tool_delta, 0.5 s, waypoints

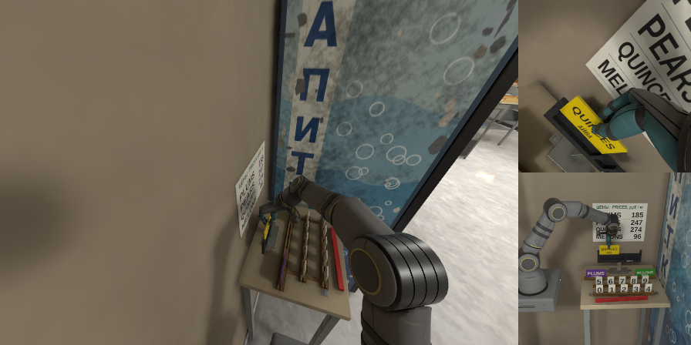R 33 535 439, 1 100 4, -97 0 25, 2, tips 13 31 105, 18 45 106, 4 45 106. Base. Camera 709, 0 57 82, 100 0 0

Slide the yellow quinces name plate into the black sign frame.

R500500509500500500498t500506498i499495498m500497499 B500500500
